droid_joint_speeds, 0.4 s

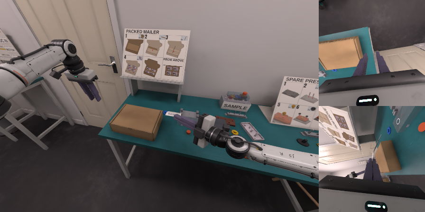R joints 57 58 -88 114 -40 -18 34, 548 -82 170, 72 66 -19, -33 9 -94, 0. L joints 92 31 -82 38 85 -89 -8, 660 356 203, 14 -4 -99, 26 97 0, 32. Torso joints 385. Base. Head 0 39. Camera 155 0 565, 77 1 -64, 1 -100 0

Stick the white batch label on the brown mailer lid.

[0.23, -0.76, -0.22, -0.31, 0.49, -0.45, -0.37, 1.00, 0.00, 0.00, 0.00, 0.01, 0.00, 0.00, 0.00, 0.75, 0.000, 0.000, 0.000, 0.000, 0.00, 0.00]
